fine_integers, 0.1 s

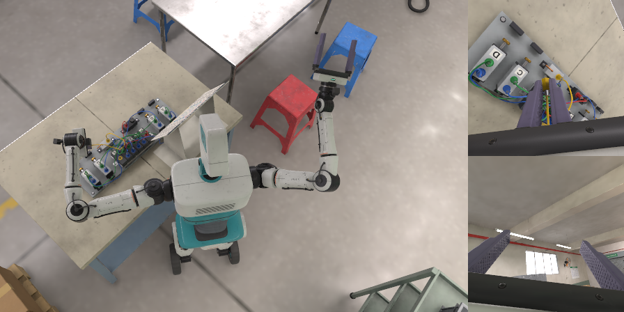R 382 -535 861, 74 -25 63, -13 -96 -23, 128. L 398 533 226, 37 -6 -93, 93 0 37, 12. Base. Camera -562 187 1995, 41 -18 -90, -19 -98 10
38203,-53479,86148,12821,-4224,28110,12800,39845,53348,22625,19948,19772,3187,1249,0,0,0

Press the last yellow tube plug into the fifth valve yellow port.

38227,-53464,86162,12829,-4219,28110,12800,38078,48408,20255,17937,20297,863,28,-16,-1,1
